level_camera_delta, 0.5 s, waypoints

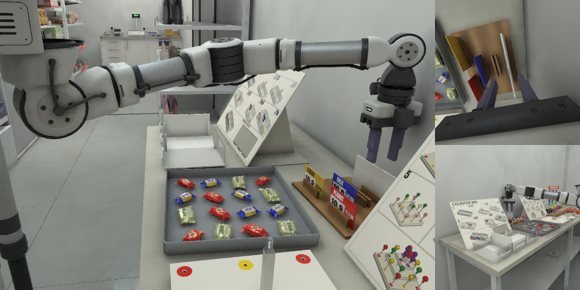R 368 275 698, 0 100 0, 97 0 25, 43. Base. Camera 1247, 1 35 94, 100 -2 0

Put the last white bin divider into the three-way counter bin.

R507551500500501499479 B500500500
